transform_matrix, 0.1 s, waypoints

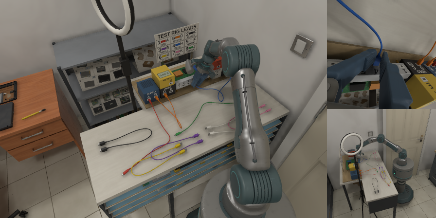R 683 -200 63, 16 30 -94, 0 95 30, 14. Base. Camera -101 351 873, 63 -27 -73, -45 -89 -6
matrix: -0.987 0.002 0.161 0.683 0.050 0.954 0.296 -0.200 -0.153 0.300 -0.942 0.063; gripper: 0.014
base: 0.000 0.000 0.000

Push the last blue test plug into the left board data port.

matrix: -0.985 -0.003 0.171 0.690 0.046 0.959 0.281 -0.200 -0.165 0.284 -0.944 0.062; gripper: 0.000
base: 0.000 0.000 0.001
